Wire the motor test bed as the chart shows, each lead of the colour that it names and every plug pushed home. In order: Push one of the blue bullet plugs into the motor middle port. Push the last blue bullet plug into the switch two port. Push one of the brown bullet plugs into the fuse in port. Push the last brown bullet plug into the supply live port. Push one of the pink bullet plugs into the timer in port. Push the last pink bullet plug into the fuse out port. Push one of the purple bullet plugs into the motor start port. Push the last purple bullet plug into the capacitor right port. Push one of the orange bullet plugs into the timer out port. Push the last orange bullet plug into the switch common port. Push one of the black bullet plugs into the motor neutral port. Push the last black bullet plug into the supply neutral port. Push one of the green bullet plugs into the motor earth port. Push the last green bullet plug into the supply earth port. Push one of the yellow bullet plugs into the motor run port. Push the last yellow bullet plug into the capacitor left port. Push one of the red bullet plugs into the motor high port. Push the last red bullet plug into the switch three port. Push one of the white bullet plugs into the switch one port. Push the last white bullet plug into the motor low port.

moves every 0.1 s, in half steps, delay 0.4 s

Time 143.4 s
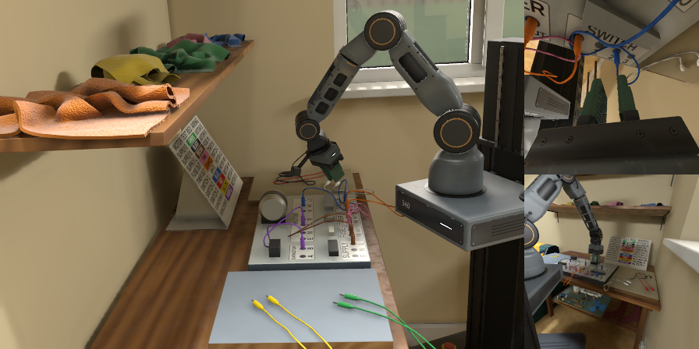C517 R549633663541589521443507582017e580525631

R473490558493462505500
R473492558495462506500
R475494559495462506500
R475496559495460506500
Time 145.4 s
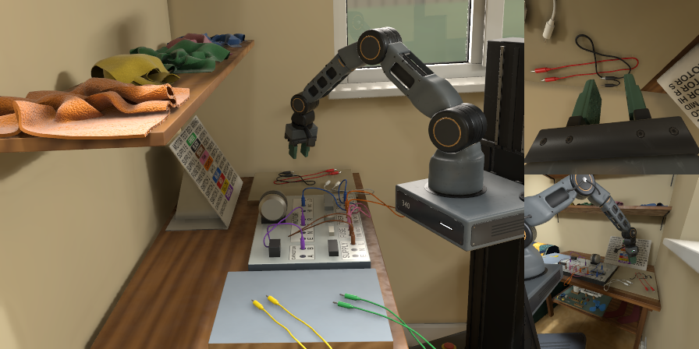C517 R524631721485596525410498456033e580539657

R482514540505462507500
R484516537505462507500
R487518536507462508500
R488520534507462508500
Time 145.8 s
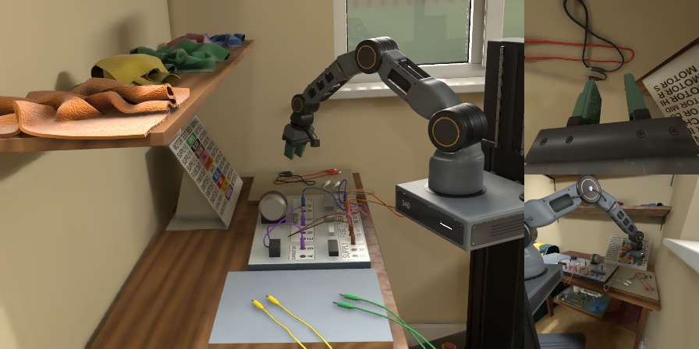C517 R520634731474594522426495432033e580546663

R489520532507462508500
R489522530509462509500
R490526529508462511500
R494536521506468510500
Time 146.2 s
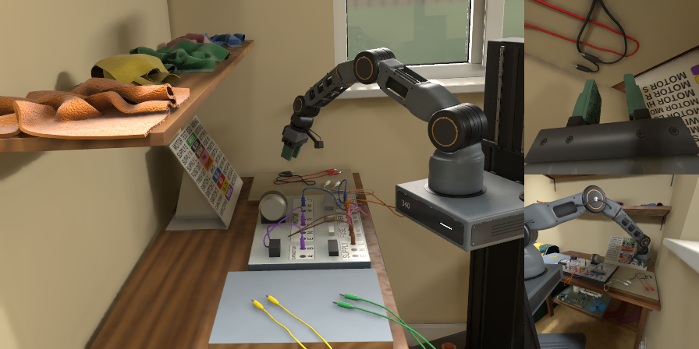C517 R516638739464592517448495415033e580555670

R496544513505474507500
R497542505504484504500
R499534502501494503500
R500520500
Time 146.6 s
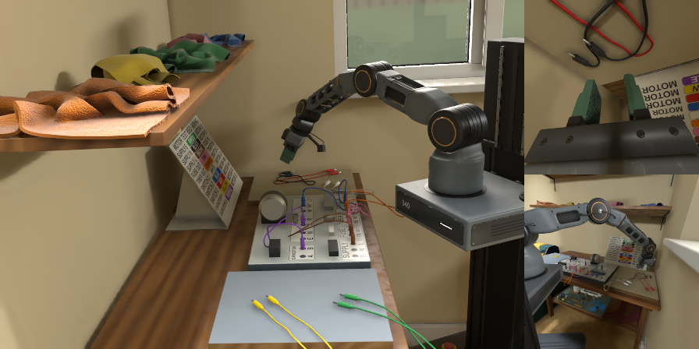C517 R514642746455589511473498404033e580566675

hold
hold
hold
hold
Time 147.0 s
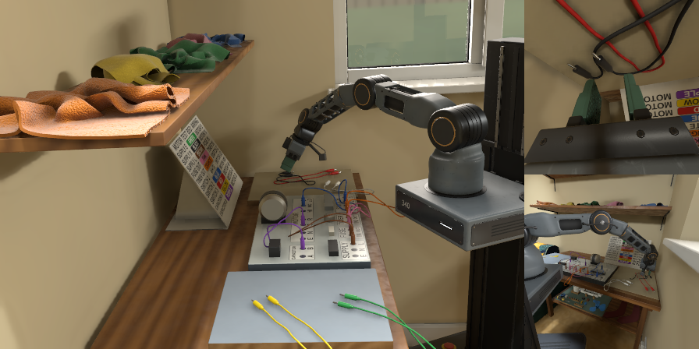C517 R514651747451587507486500401033e580575678

R500502504500490500490
R501504507500482500500
R501510507500486500500
R499514502
R500516500
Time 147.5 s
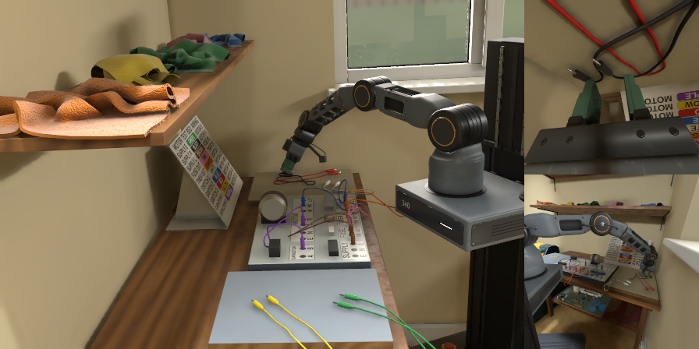C517 R514652747451587507486500401033e580575678

R500514500
hold
hold
hold
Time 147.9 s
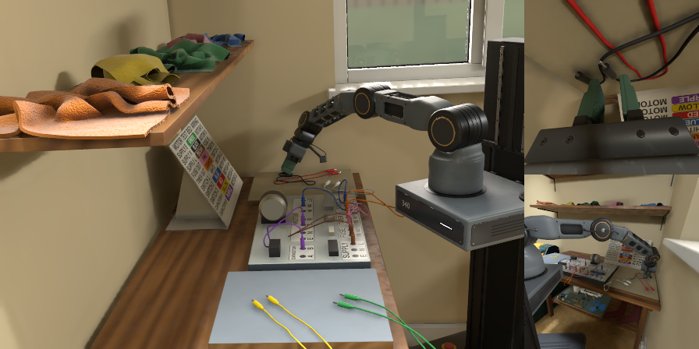C517 R514653748450587502495500400023e580582679

R500500500500500500476
hold
hold
hold
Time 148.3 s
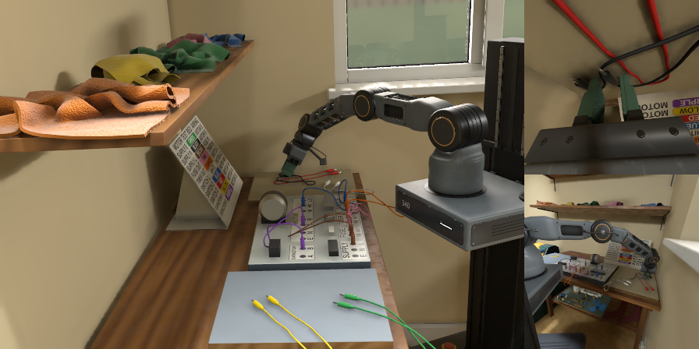C517 R514655748450587503494500400023e580583680

hold
hold
hold
hold
R501484498502498501500
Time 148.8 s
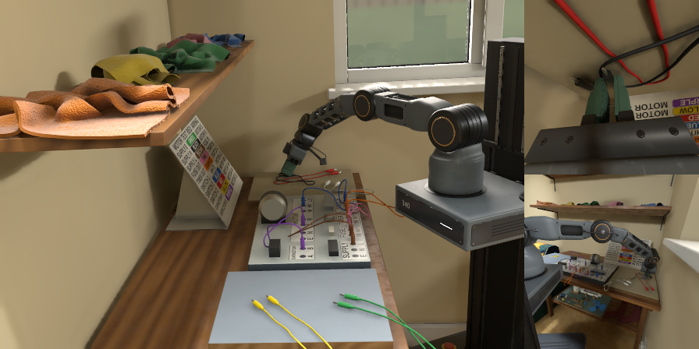C517 R514655748450587503494500400010e580583680

R505468494502494501500
R520470478502484501500
R535486461500474500500
R546498451500466500500
R552502450500464500500
